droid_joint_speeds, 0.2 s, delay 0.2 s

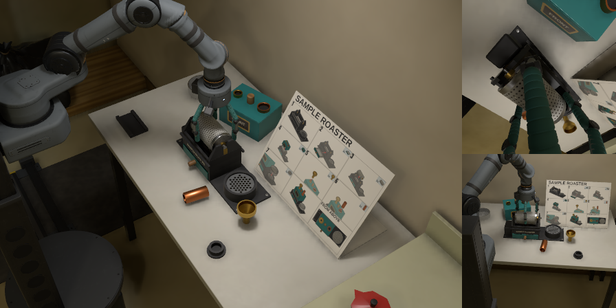R joints -13 46 50 90 -12 47 -135, 564 -193 120, 0 0 -100, 100 0 0, 117. Torso joints 775. Base. Camera -123 -1347 1368, 38 59 -71, 84 -54 0

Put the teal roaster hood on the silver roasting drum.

[0.09, -0.06, -0.24, 0.02, 0.03, 0.28, -0.14, 0.11, 0.000, 0.000, 0.000, 0.00]
